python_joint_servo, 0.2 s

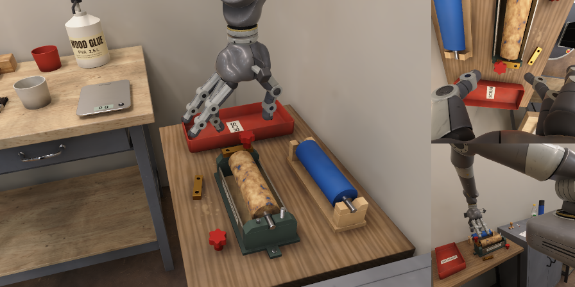R joints -54 63 -59 97 43 70 131, 618 132 167, -1 0 -100, -100 -3 1, 93, tips 0 -60 176, 30 124 157, 0 57 179, -30 124 157. Torso joints 942. Base. Camera 389 -478 564, 21 79 -58, 95 -30 -7
arm.servo_j([-0.938, 1.095, -1.034, 1.694, 0.742, 1.230, 2.291])
arm.gripper.move(0.093)
arm.move_thumb(0.000, -0.060, 0.176)
arm.move_index(0.030, 0.124, 0.157)
arm.move_middle(0.000, 0.057, 0.179)
arm.move_ring(-0.030, 0.124, 0.157)
torso.move(0.942)
base.move(0.000, 0.000, 0.000)

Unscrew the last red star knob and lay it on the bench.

arm.servo_j([-0.930, 1.126, -1.034, 1.673, 0.774, 1.228, 2.344])
arm.move_thumb(0.000, -0.059, 0.176)
arm.move_middle(0.000, 0.058, 0.178)
arm.move_ring(-0.030, 0.124, 0.156)
